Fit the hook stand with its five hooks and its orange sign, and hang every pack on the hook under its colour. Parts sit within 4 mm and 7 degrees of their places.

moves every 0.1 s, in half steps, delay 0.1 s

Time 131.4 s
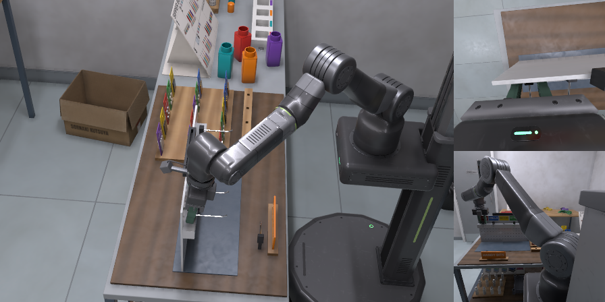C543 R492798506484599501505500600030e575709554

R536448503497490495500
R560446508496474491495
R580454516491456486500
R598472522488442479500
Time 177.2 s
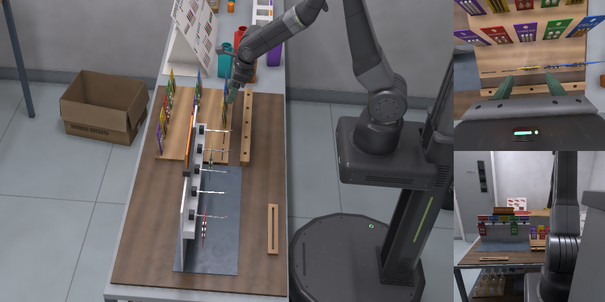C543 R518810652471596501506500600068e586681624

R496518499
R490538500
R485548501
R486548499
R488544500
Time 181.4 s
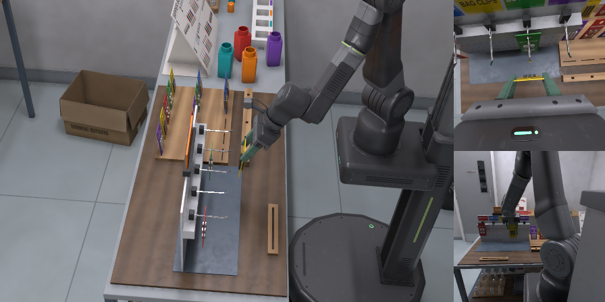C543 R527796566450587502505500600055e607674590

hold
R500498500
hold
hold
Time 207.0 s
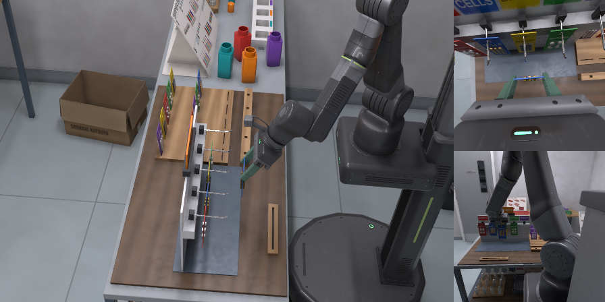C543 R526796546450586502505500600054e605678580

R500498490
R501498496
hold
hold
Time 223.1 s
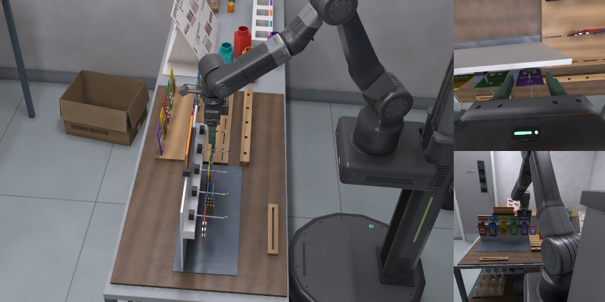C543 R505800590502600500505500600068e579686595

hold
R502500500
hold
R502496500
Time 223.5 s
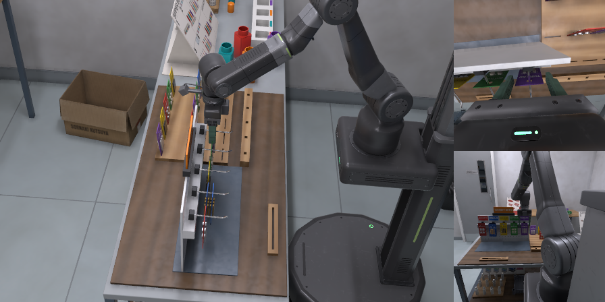C543 R505800590502600500505500600068e579686595

R502476500
R500454502
R496432507500500502500
R489418516499500504500
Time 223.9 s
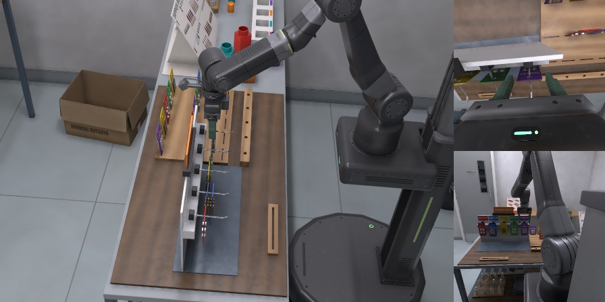C543 R504791590501600500505500600068e582684597

R473418531500500508500
R456428546502500513500
R438446553502502513500
R428464553500502512500
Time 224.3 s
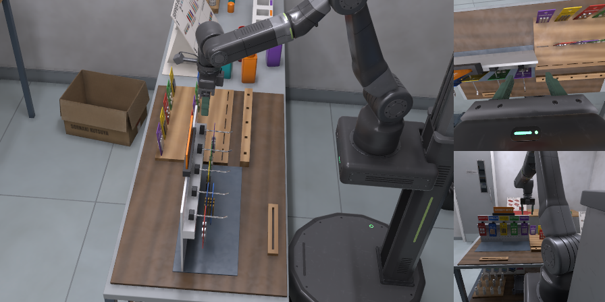C543 R495775599493600500505500600068e584682601

R427506547500500510500
R429544537500500508500
R435568528501500506500
R443576527502500509500
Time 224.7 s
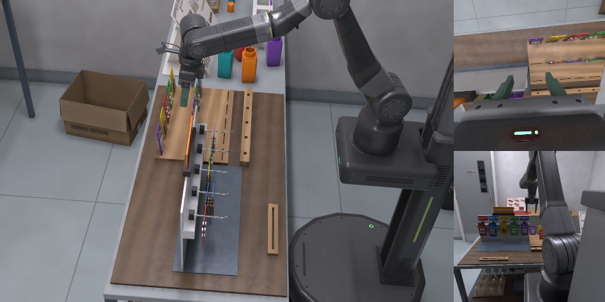C543 R479783608488599500505501600068e572690604

R448580524
R453580523501500506500
R459576520501500506500
R468562518501500506500
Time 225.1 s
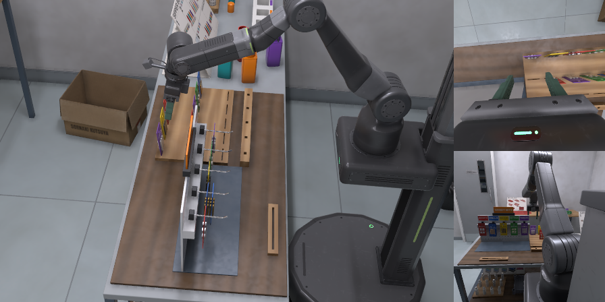C543 R468800613484599501505500600068e560700605

R477544512
R486528507499502504500
R493516505
R495508503500500502500
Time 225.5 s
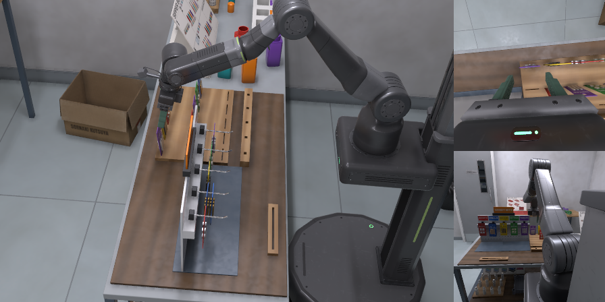C543 R464807615481598501506500600068e556705605

R498504502
hold
hold
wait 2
R498518502
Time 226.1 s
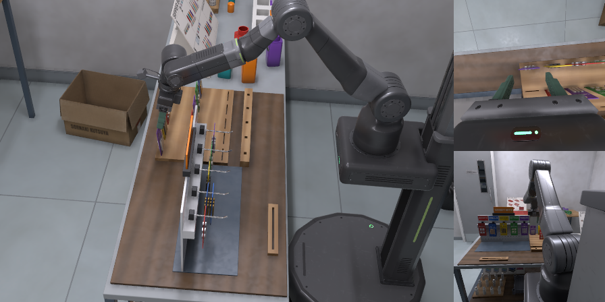C543 R463808615481598501506500600068e555705605

R494538501
R491550502
R491548502500502500500
R494542501
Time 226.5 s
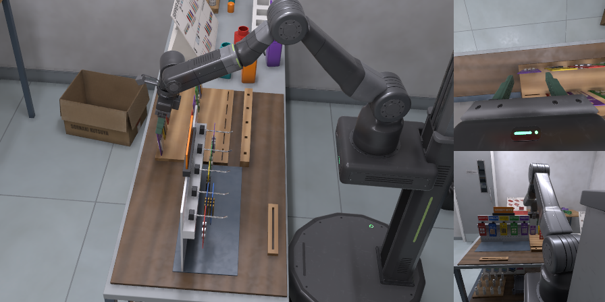C543 R462817615481598501506500600068e551711605

R494532499500500500500
R498518500
hold
hold
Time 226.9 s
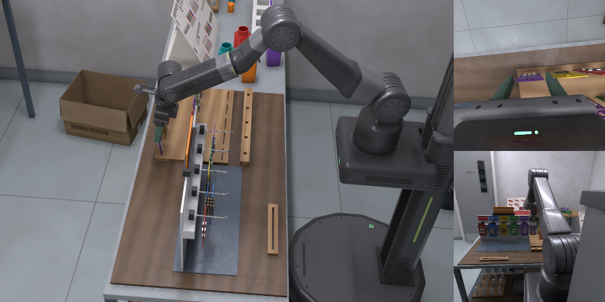C543 R460823615482598501506500600068e548714605

R504498501500500500484
hold
hold
hold
hold
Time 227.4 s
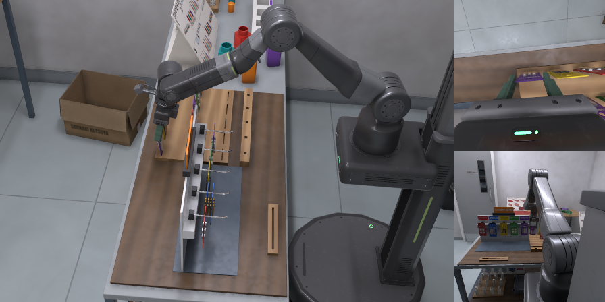C543 R461823615482598501506500600055e549714605

R502500500500500500494
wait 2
R500474502
R500448502
R516420501500500502500
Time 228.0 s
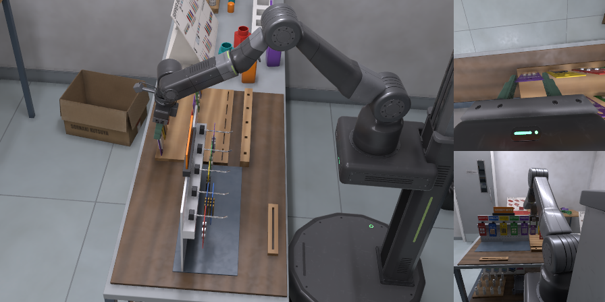C543 R460818616482598501506500600054e550712605

R538408502501500504500
R553402500501500506500
R557404501499500506500
R559406502499498506500
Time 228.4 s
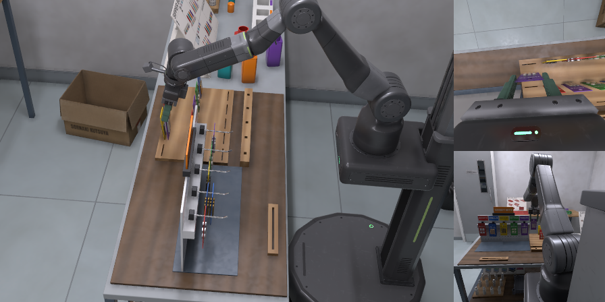C543 R470797616477597501506500600054e564696606

R561406502501498504500
R563406502501500504500
R567410501501500506500
R573416500501500506500
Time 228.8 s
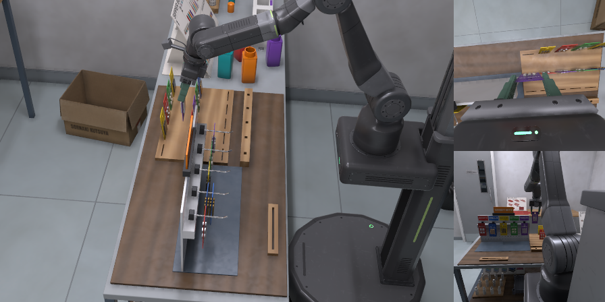C543 R484777616473596501506500600054e583682607

R580426498501500506500
R589452493500500508500
R598482491500498508500
R594522488
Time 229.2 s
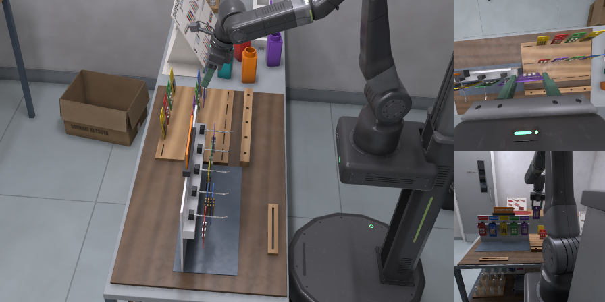C543 R503767614467594502505500600054e606672609

R586556487499500504500
R577578483499500504500
R571582484
R560578484
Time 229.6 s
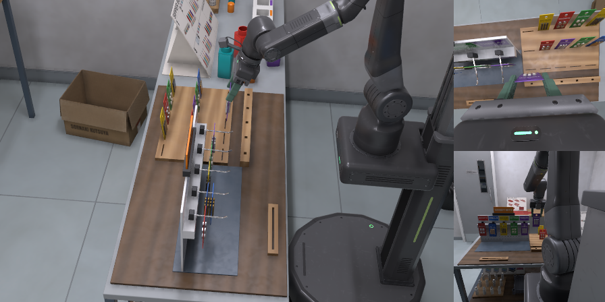C543 R520782611464593502505500600054e613670608

R550570486500500500500
R537552489
R524534493
R515520497
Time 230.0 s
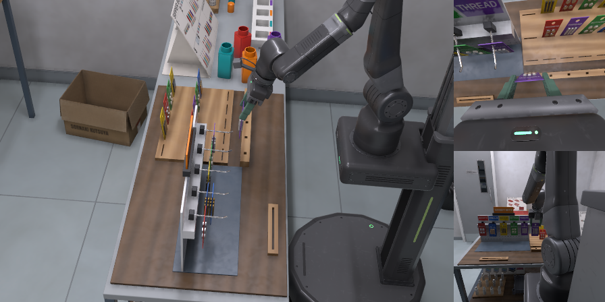C543 R528794608464593502505500600054e611671606

R509512498
hold
hold
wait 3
R498500479
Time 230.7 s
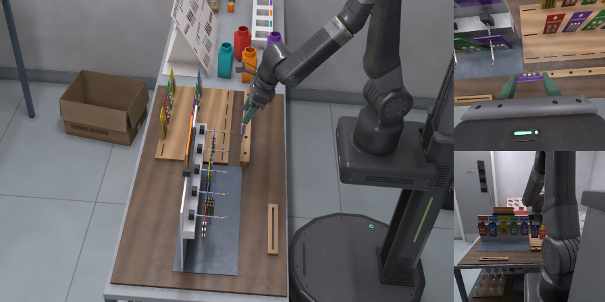C543 R529796608465593502505500600054e610671606

R493502456501500496500
R490504431499500494500
R486506420500500492500
R474506436499500494500
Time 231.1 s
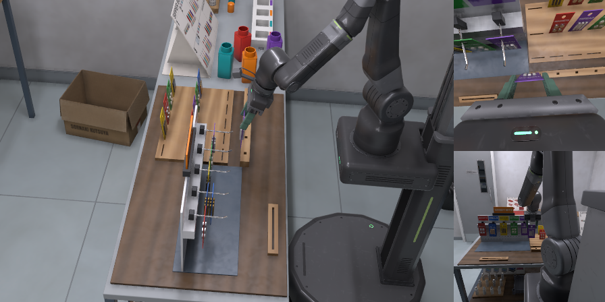C543 R527796597467595502505500600054e606673601

R463508462
R460508486
R464508499
R463506503500500500500
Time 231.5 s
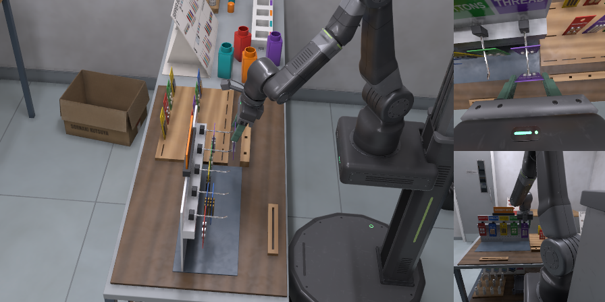C543 R519798590470595502505500600054e598676597

R461502502
R463500503
R469500504
R481502502
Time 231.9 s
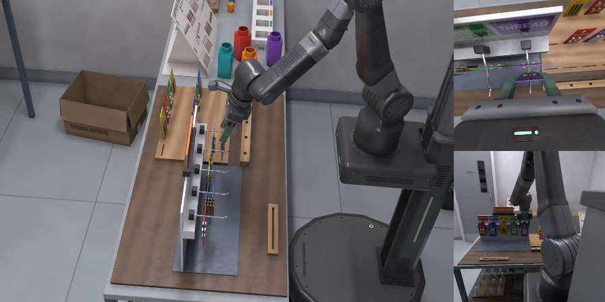C543 R510799590470595502505500600054e592679596

R496504501500500500514
hold
hold
R502498502
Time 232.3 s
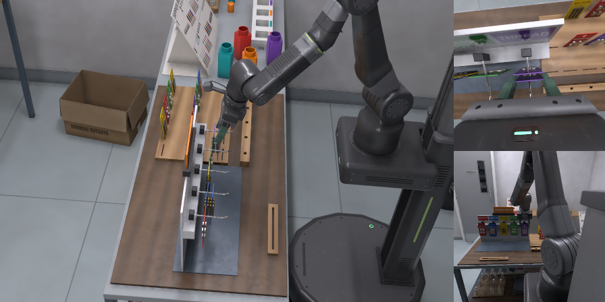C543 R509800590470595502505500600054e591679596

hold
hold
hold
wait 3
R508478500
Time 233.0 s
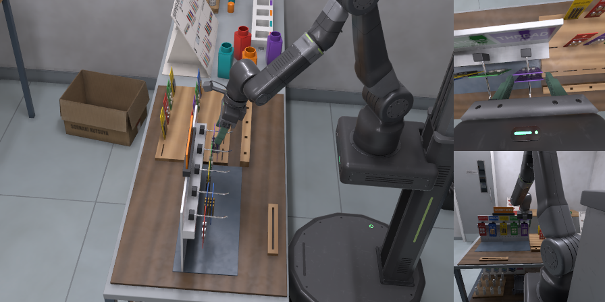C543 R509800590470595502505500600068e591679596

R516456501
R522438513
R521434527
R511454557
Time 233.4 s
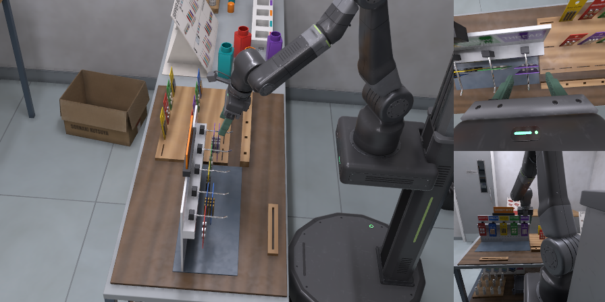C543 R512788593470595502505500600068e601674600

R497484585
R483514595
R474530591
R465542583
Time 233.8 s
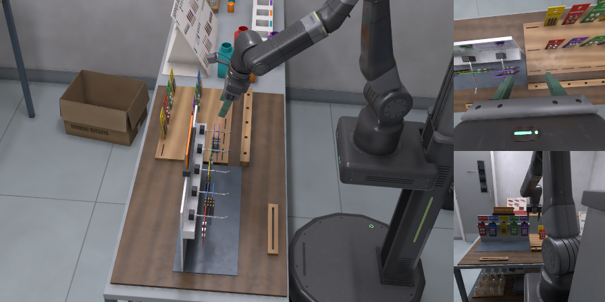C543 R509789612470595501505500600068e598675606

R458550575500502500500
R454556566
R449556559
R453550550
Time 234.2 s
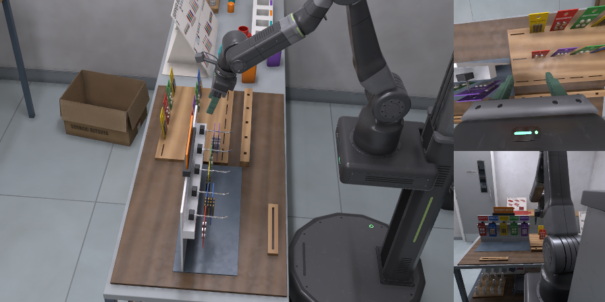C543 R499801627471596501506500600068e582682611

R462542539
R474528525
R485518515
R493508507500500500500
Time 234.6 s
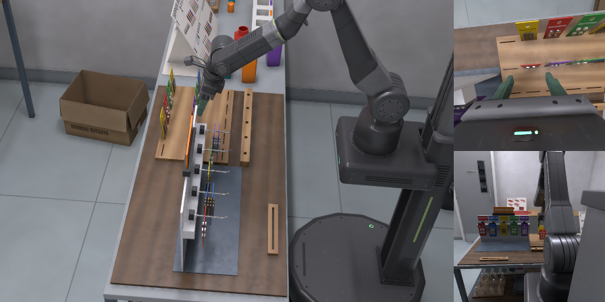C543 R492808633471596501506500600068e574688614

R497506505
hold
R500500500
hold
hold
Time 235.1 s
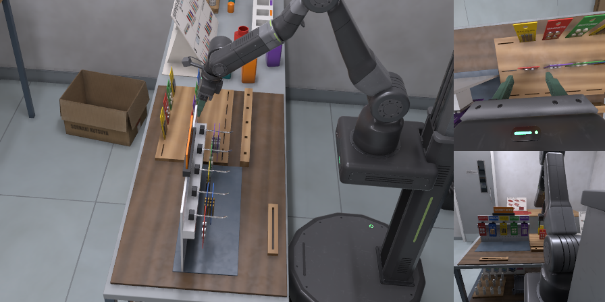C543 R491810634471596501506500600068e573689615

hold
R502498500
R500502500
R496518501
R489536502
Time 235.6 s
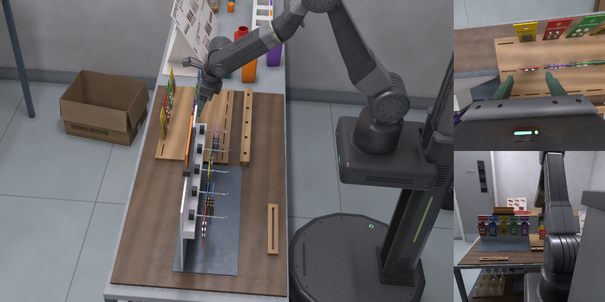C543 R491811634471596501506500600068e571690615

R485546501
R485548501
R490544500
R492534500
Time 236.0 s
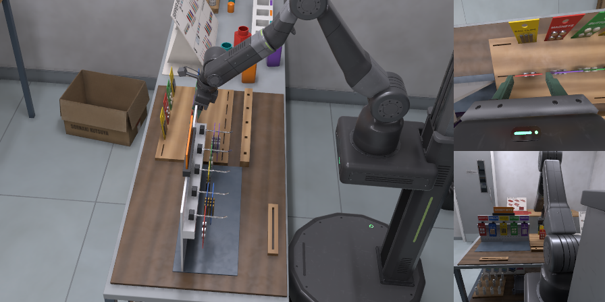C543 R487822634471596501506500600068e564696615

R496518499
R500504500
hold
R502498500500500500483
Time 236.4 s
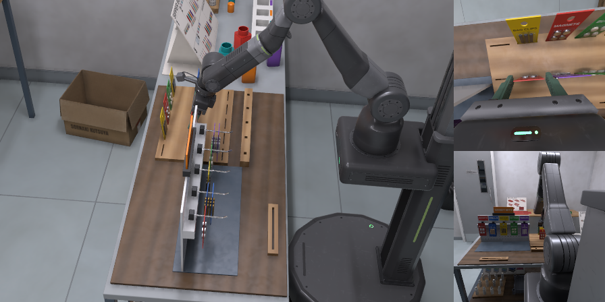C543 R487824634471596501506500600068e562698615

hold
hold
hold
hold
hold
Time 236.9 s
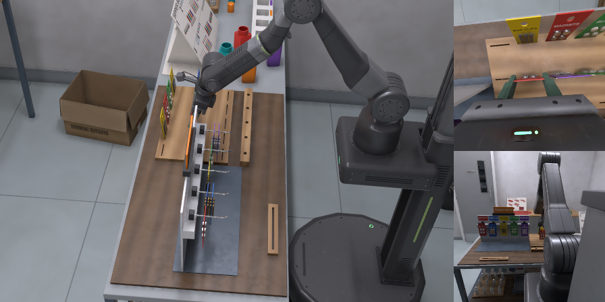C543 R487824634471596501506500600055e562698615

hold
R502498500500500500495
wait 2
R500474500
R503448496
R524432480
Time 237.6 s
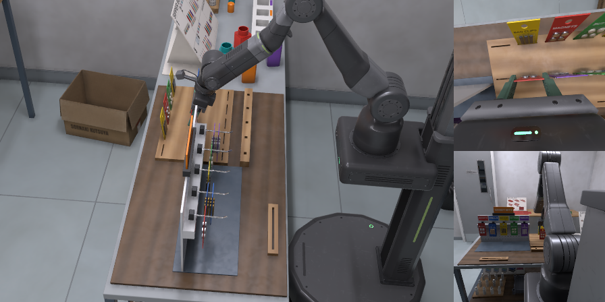C543 R487819634471596501506500600055e565695615

R550428463
R566426454
R571430451502500502500
R574434448
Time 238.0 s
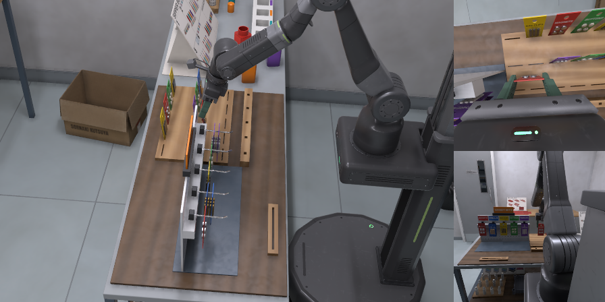C543 R499803625470595502506500600055e582683610

R574434446
R574436446
R573440443498500502500
R574444437
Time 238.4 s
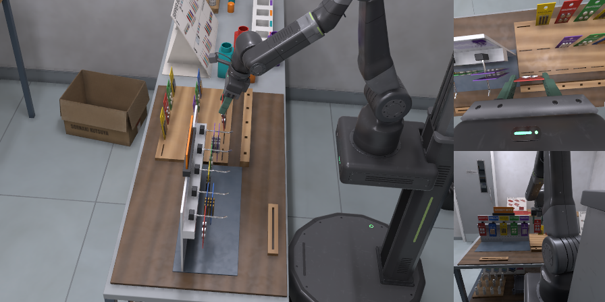C543 R515790612469595502506500600055e603673607

R573450431500500502500
R565464421501500504500
R555480411499500506500
R536496401499498506500
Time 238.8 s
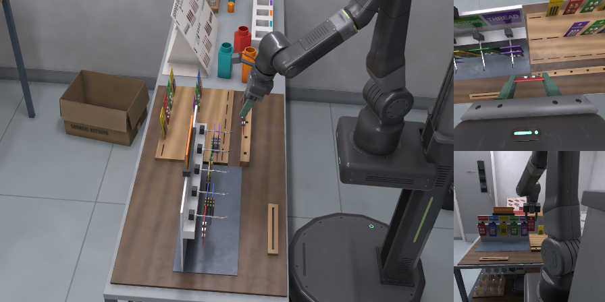C543 R529782595465594503506500600055e620669606

R519508394499498506500
R506516389499500506500
R498520389498500508500
R492522388498498508500
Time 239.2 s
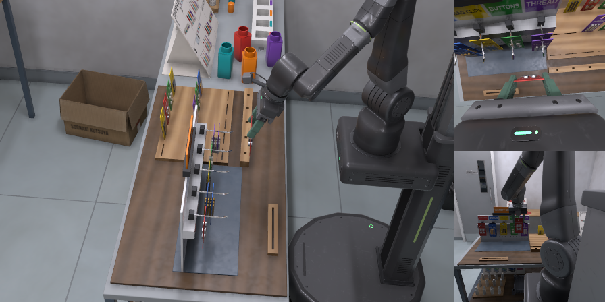C543 R531784572461592503506499600055e618670599

R490524390498498508500
R485526391500498508500
R483526391498500508500
R483526391498500508500
